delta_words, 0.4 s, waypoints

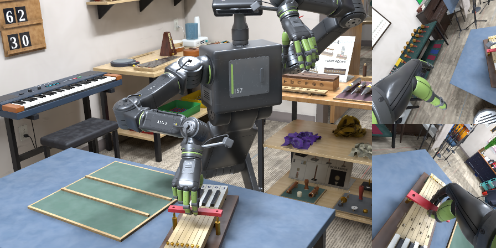R -10 656 1214, 1 100 3, -27 3 -96, 17, tips 16 30 125, 21 61 126, 5 62 125, -10 40 66, -22 39 60. L 313 305 1449, 0 100 0, -31 0 95, 96, tips 15 12 123, 21 -106 124, 4 -106 125, -13 -107 122, -28 -104 102. Base. Camera 1556, -2 32 95, 100 5 0

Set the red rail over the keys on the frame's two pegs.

R right 1 down 8 tipaway 0 close 15t501517495i499489497m499495498r500500500l500500500 L right 0 B500500500
